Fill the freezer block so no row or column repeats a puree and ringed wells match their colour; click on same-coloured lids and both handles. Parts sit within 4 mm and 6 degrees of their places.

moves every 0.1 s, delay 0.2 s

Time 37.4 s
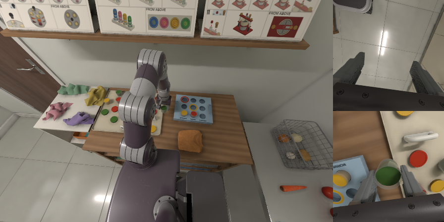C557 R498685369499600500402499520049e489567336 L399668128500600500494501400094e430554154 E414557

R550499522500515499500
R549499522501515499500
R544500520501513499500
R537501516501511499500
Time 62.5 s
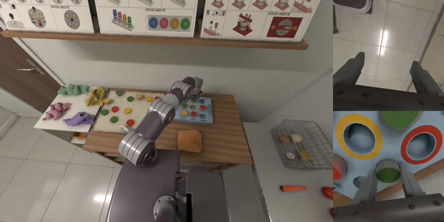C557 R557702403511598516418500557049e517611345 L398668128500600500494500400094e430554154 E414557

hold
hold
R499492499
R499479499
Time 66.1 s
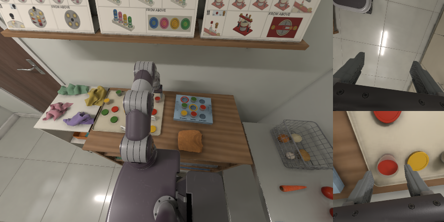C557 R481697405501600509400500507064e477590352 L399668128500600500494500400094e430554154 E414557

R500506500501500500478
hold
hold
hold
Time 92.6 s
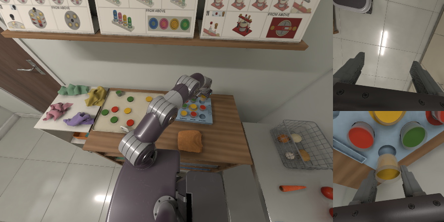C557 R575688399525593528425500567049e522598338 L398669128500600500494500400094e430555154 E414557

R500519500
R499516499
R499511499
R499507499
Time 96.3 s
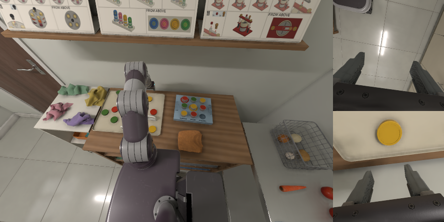C557 R459690421499590543400500497064e465587349 L399669128500600500494500400094e430555154 E414557

R442499500501489500500
R443499499501489501500
R443499498501489501500
R443499498501489501500
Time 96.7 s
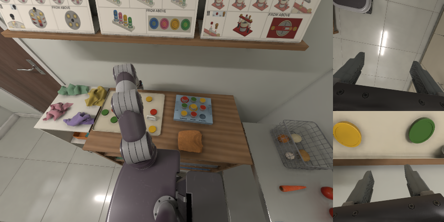C557 R435691421492590543402501481064e453590348 L399669128501600500494500400094e431555154 E414557

R444499496501489501500
R445498496501489501500
R450499496501490501500
R457501496500492501500
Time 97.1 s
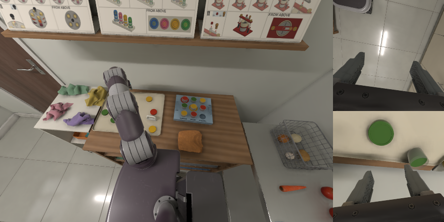C557 R411691420485589542406501466064e442595346 L399669128501600500494500400094e431555154 E414557

R469504497500494501500
R482505498501496501500
R493503499
hold
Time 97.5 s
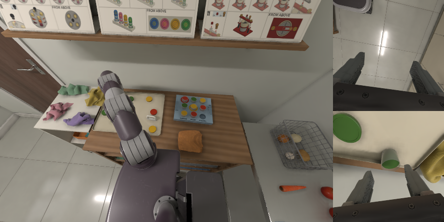C557 R398692419482589541409501458064e436600346 L399669128501600500494500400094e431555154 E414557

hold
hold
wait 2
R502499500
hold
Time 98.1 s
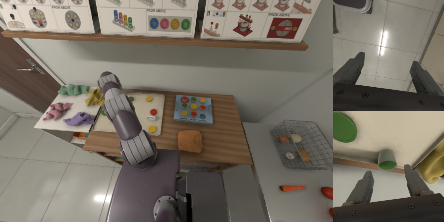C557 R396693419481589541410500457064e435602345 L399669128501600500494500400094e431555154 E414557

R502498499
hold
hold
hold
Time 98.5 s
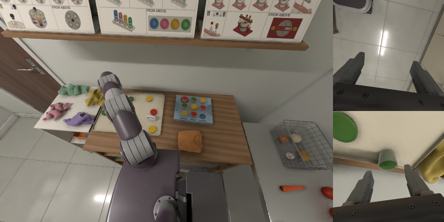C557 R397693419481589541410500457064e435602345 L399669128501600500494500400094e431555154 E414557

R499510506
R496521512
R495525513
R496522511
R498514507
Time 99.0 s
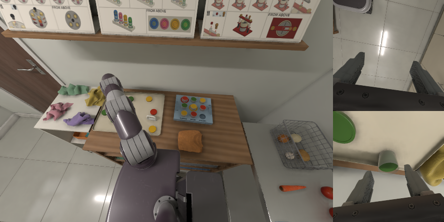C557 R396697422481589541410500457064e435609347 L399669128501600500494500400094e431555155 E414557

R499505503500500501478
hold
R501498499
hold
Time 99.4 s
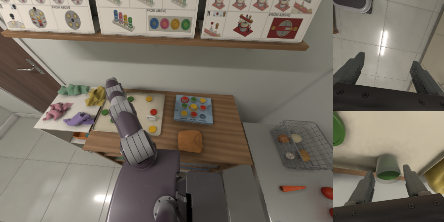C557 R394704425481589540410500457049e435622347 L399669128501600500494500400094e431555154 E414557

hold
R501498500501500500504
hold
hold
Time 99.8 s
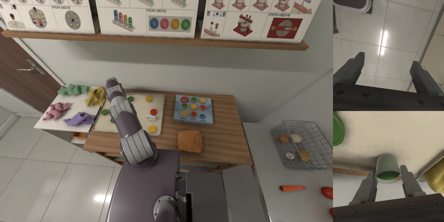C557 R394704425480589540410500457049e435621347 L399669128501600500494500400094e431555154 E414557

hold
hold
R501484499
R503468499
R514458500499504500500
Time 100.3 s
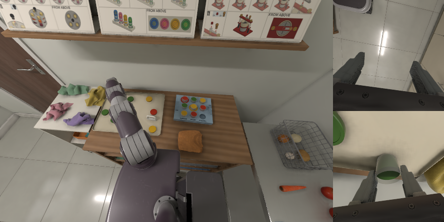C557 R394702425480589541410500457049e435618347 L399669128501600500494500400094e431555154 E414557

R528459501499508500500
R543469502500513500500
R554481501500516499500
R559491500499517499500
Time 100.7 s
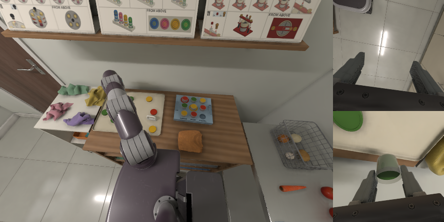C557 R405687426484589543406500467049e439600348 L399669128501600500494500400094e431555154 E414557

R560495499499518500500
R561498497500518500500
R561498495500518499500
R560498494499518499500
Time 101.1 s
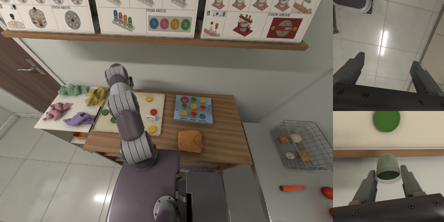C557 R426685426494589545401499488049e447592348 L399669128501600500494500400094e431555154 E414557

R560499492499519500500
R560499490500519500500
R560499489500518499500
R560499487500518499500
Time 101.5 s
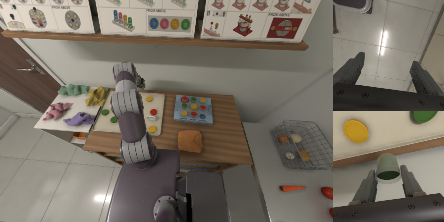C557 R454685423507589545402499518049e459586346 L399669128501600500494500400094e430555154 E414557

R559499485500518500500
R558498483500519500500
R558498482500519499500
R558499481500519499500
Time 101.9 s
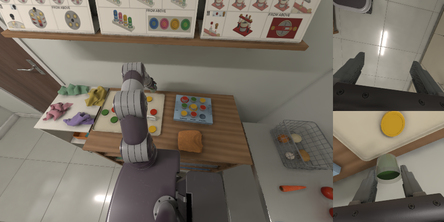C557 R478685417518589541410499543049e469584344 L399669128500600500494500400094e430555154 E414557

R557499479500519499500
R556499477499519500500
R555499475499519500500
R555499474500519499500
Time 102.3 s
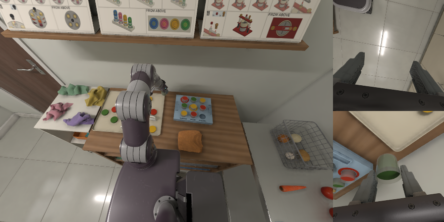C557 R502684409529589535424499565049e479583340 L399669128500600500494500400094e430555154 E414557

R554499472500519499500
R552499470500519500500
R552499469500519500500
R551499468499519499500
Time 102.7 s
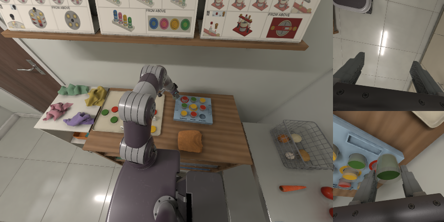C557 R521685399536589527442499581049e486583338 L399669128500600500494500400094e430555154 E414557

R550499467499520499500
R548499466500520499500
R546499465500519499500
R544498464500519499500
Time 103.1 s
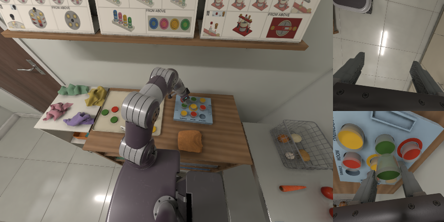C557 R542685386542589515467500594049e496583334 L399669128500600500494500400094e430555154 E414557

R542498464499519500500
R537499467499518500500
R532501471500516499500
R522504479500511499500
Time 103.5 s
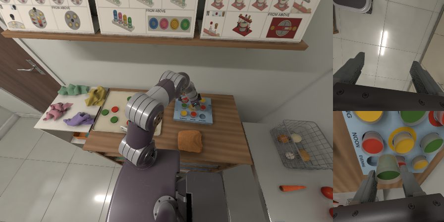C557 R560684371544590503493500600049e505584329 L399669128500600500494500400094e430555155 E414557

R513505486500507499500
R505503493
hold
hold
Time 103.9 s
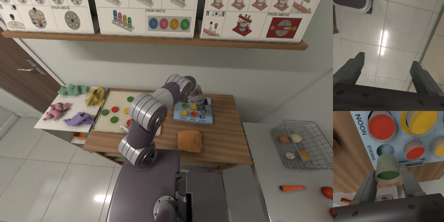C557 R568687363545589497508500600049e511587327 L398669128500600500494500400094e430555154 E414557

R500499500
R501501500
R506509499
R511518498
R508523498
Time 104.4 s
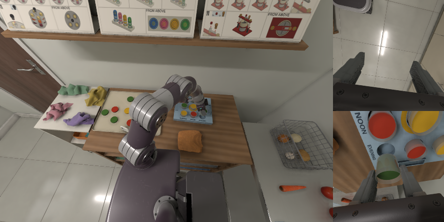C557 R569687364545589497508500600049e512588327 L398669128500600500494500400094e430555155 E414557

R503522499
R500519499
R499516500
R498514499
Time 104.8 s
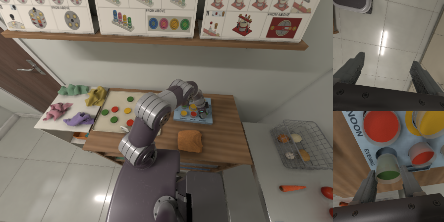C557 R572697363545589496508500600049e514596329 L398669128500600500494500400094e430555154 E414557

R500514498
hold
hold
R504509498
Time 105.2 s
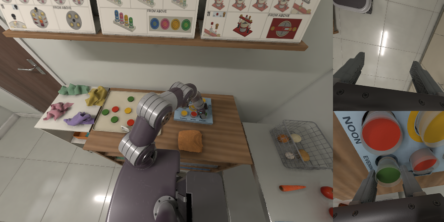C557 R572699364546589497508499600049e515599330 L399670128501600501494501400094e431555155 E414557

hold
R504505498
R504496498
R503485498
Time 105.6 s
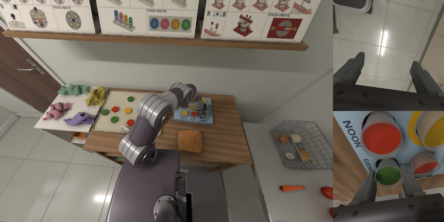C557 R572700364546589497508499600049e515599330 L399669128501600500494500400094e431555155 E414557

R497468500
R489459500
R490470499
R495488499
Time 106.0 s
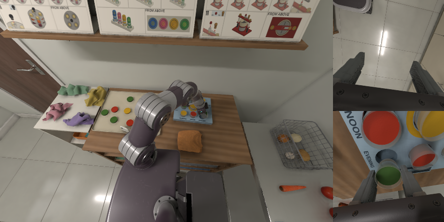C557 R570692363546589497507499600049e511589327 L398668128500600500494500400094e429555154 E414557

hold
hold
hold
hold
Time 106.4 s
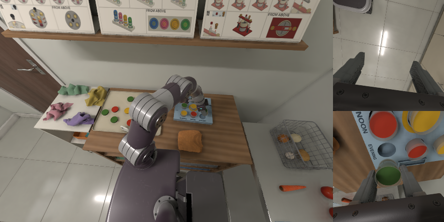C557 R569687363545589497508500600049e511587327 L399669128500600500494500400094e430555155 E414557

R498499499
R497499500
hold
hold
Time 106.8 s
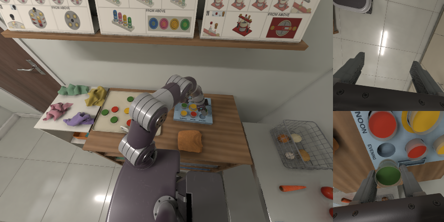C557 R569687363545589497508500600049e511587327 L398669128500600500494500400094e430555155 E414557

hold
R500496499
R500493499
R499494500
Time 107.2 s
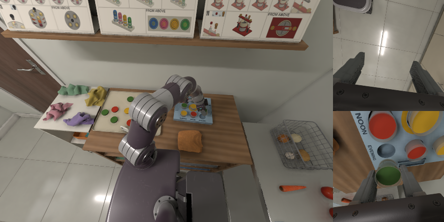C557 R568686363545589497508500600049e510587327 L398669128500600500494500400094e430555154 E414557

R499497500
hold
hold
B496500500
B484499500
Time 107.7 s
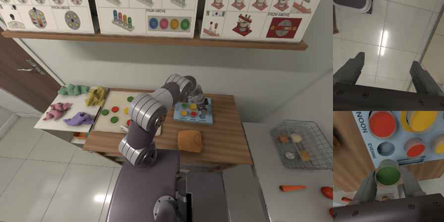C557 R568685363545589497508500600049e510586327 L398669128500600500494500400094e430555155 E414557

B469498500
B457497500
B451497500
B451497500
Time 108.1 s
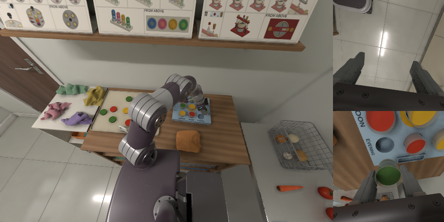C557 R570685363546589497508500600049e516586327 L400669128501600500494500400094e436555155 E414557

B459498501
B472498501
hold
hold
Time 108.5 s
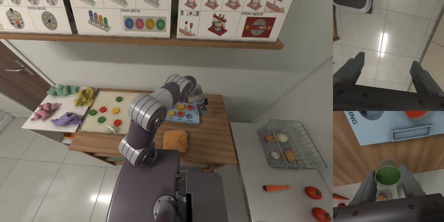C557 R567686363545589497508500600049e508585326 L397668128500600500494500400094e428555154 E414557

hold
hold
hold
hold
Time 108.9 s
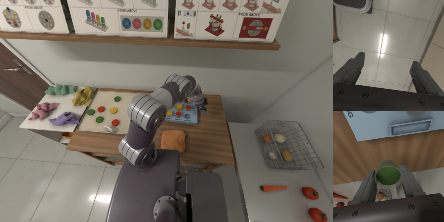C557 R569685363546589497508500600049e512586326 L399669128501600500494500400094e431555154 E414557

hold
hold
R497498500500499500500
R495499500500496502500
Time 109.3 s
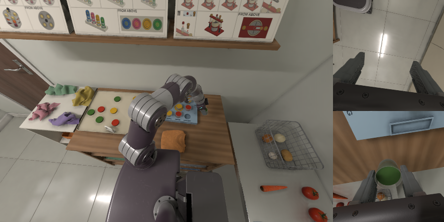C557 R568685363545589497508500600049e510586327 L398669128500600500494500400094e429555154 E414557

R491499500500492504500
R487499500500488506500
R484499501500485508500
R483500501499484509500
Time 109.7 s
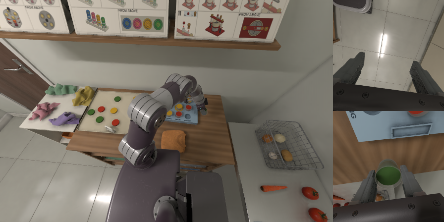C557 R567685363543590499502500600049e510584326 L398669128500600500494500400094e430555154 E414557

R483500501499484508500
R482500500498484508500
R482500500497484508500
R482500500497484509500
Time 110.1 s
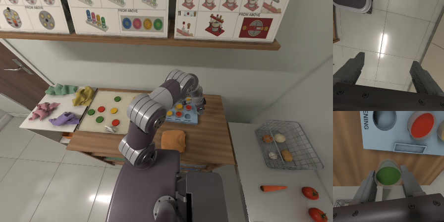C557 R559685364530595508476500597049e511578325 L398669128500600500494500400094e430555155 E414557

R482500499497484509500
R482500499496483508500
R482501499495483507500
R482501499495484507500
